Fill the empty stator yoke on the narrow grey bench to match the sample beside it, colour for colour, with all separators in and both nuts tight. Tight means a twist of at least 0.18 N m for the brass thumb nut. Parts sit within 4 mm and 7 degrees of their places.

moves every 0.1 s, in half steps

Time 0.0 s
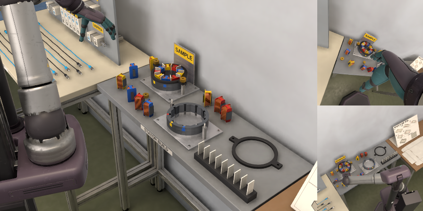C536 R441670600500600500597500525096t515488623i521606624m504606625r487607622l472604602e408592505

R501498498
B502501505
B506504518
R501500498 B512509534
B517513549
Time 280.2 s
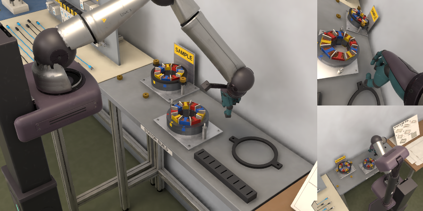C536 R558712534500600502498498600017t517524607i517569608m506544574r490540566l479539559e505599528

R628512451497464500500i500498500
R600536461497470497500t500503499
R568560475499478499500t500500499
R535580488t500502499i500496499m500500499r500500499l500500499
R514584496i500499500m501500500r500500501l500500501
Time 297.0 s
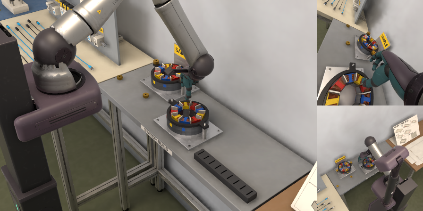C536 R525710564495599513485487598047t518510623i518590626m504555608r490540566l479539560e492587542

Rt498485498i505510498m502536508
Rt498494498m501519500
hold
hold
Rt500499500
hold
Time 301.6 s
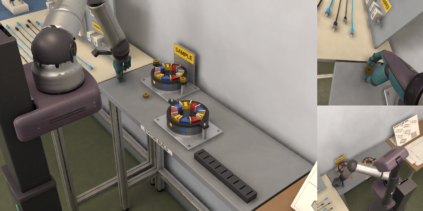C536 R455734633500600500490500600039t515520624i524574625m506574625r490540566l478539560e441602577

hold
hold
Rt500505500i500495500m500495500
hold
Rt500505500i500495500m500495500
Rt500504500i500495500m500495500
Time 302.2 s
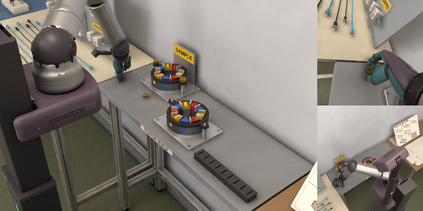C536 R455734633500600500490500600029t515525624i524569625m506568625r490540566l478539560e441602577

Rt500504500i500495500m500495500
Rt500504500i500495500m500495500
Rt500504500i500495500m500495500
Rt499502500i500495500m500495500
Ri500499500m500499500
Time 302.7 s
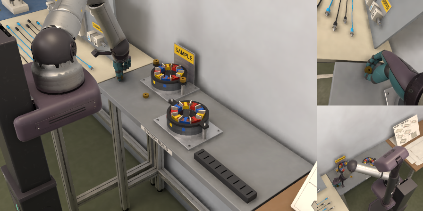C536 R455734633500600500490500600020t515528625i524563626m506562626r490540566l478539560e441602577

Rt500507498i499498499m500499499r500500499l501500499
Rt501512497i499497498m500497498r500500497l501500497
Rt501513496i499495498m500496497
R500488497i499493498m500494498r500500497l501500497
R500470497t501511497r500500497l501500498
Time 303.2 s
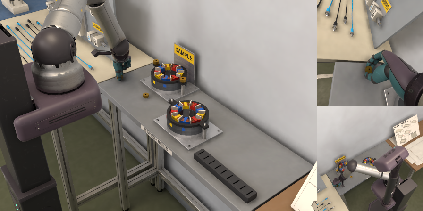C536 R455734633500600500490500600018t515530624i524564625m506563625r490540563l479539557e441602577

R500442497l500500498
R500414497r500500497l500500498
R501390496500498500500e520408456
R504380490500494500500r500501497l500501498e530400446
R521396473500476500500e555416442
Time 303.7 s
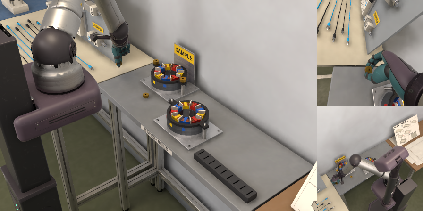C536 R456714632500600501488499599018t515530624i524563625m506562625r490541559l479540553e443586570

R544430445500450500500e575446449
R568464418499426499500r500501498l500501498
R584486395497408500500
R591498383497398500500
R597502374496392502500r499501499l500501499
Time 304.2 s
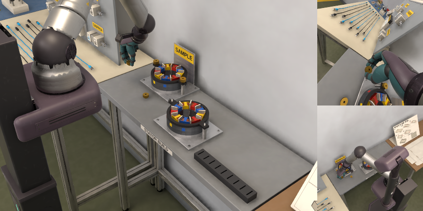C536 R471707615501600501435500576018t515530624i524563625m506562625r490542556l478541551e459580562

R598502373496390502500
R598500373496390502500
R597500374497390503500
R598500376497390503500
R598500379497390500500
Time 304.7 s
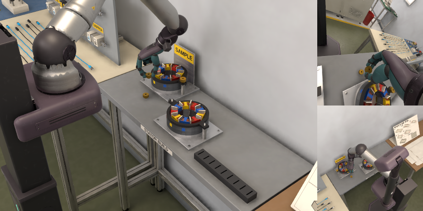C536 R492707589500600501400500505018t515530624i524563625m506562625r490542556l478542550e471587560

R598502379497390500500e512544516
R593502382497394500500e486548533
R586504392497402500500e464552546
R569508411497418500500e457554548
R545522441497446500500e465558542
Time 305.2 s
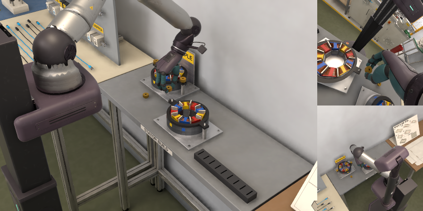C536 R510708567500600501421501439018t515530624i524563625m506562625r490542556l478542550e469596566

R524530468499470501500e478554531
hold
hold
hold
R500500497
hold
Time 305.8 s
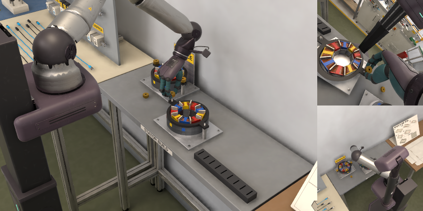C536 R512712564500600500426500432018t515530624i524563625m506562625r490542556l478542550e466603570

hold
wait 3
R500504497t502511497m500494497r500501500
R500510497
R500514497
R500514497
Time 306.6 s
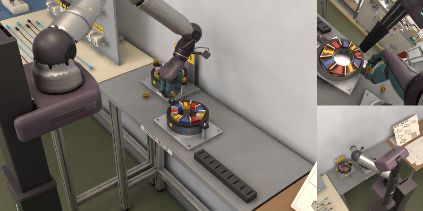C536 R512714564500600500426500433018t516530624i524563625m506562625r490543556l478542550e466604570

R500512497
R500510497
R500506497
hold
hold
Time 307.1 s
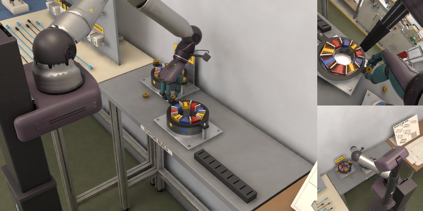C536 R512716564500600500426500433018t516530624i524563625m506562625r490543556l478542550e467606570

hold
R500500497500512500500t500513497i499492498m500494498
R500504497500528500500t500514496
R500504497501560499500
R498502496501590499500
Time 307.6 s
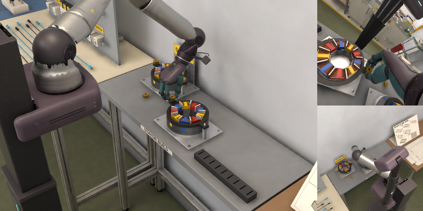C536 R512716564500600500417500444017t515530624i524563625m506562625r490543556l478542550e469606569

R498500496501616499500m500493497
R497500497501632501500t502514496
R499500499501642501500
R499500499501646501500
R499498499501646501500
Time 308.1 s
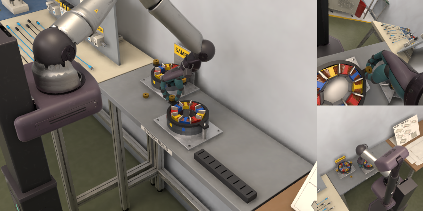C536 R512716564501600500406501535017t515530624i524562625m506562625r490543556l478542550e479601561

R499498499501646501500
R499500499501646499500
R499500499501646499500
R499498499501644499500
R500498497500644500500e464454498
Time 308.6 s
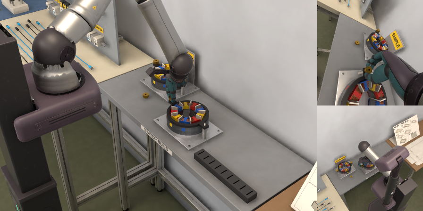C536 R512716565500600500498500600017t515529624i524562625m506561625r490543556l478542550e480589555

R500500497500642500500
R500500497500640500500e424480537
R500500497500638500500t503515496m500495498
R500500497499638499500
R501500496499640499500e344520578
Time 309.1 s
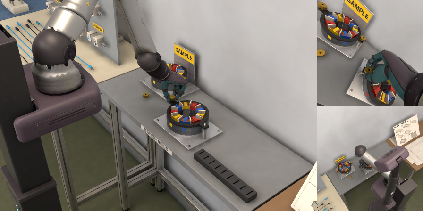C536 R512717564499600500580500561018t516529625i524561625m506561624r490543556l478542550e464584562

R500500494499644499500
R498500496500644497500
R497500497500642497500t500516496m499497499
R497500503500638497500e323650553
R497498506501636499500m500499500
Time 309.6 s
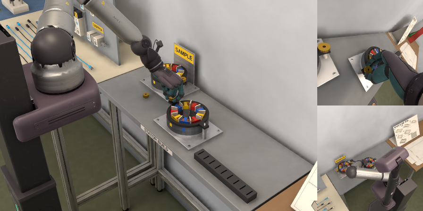C536 R512717564499600501587501451017t515529625i524562625m506559624r490543556l478542550e426601577

R500498503499638499500
R501500501499642499500
R501500501497644500500
R503500500497644500500e604552507
R503500500499644501500t506515496
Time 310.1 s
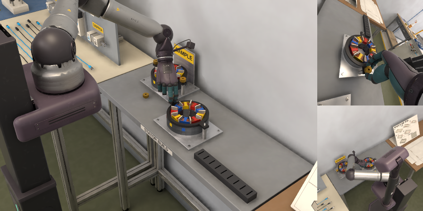C536 R512717564501600501500501400017t513530624i524562625m506561625r490543556l478542550e430620581

R503500497499644501500
R503500497499640501500
R504498496499630501500e615504477
R503498494500606503500
R503498494501578501500
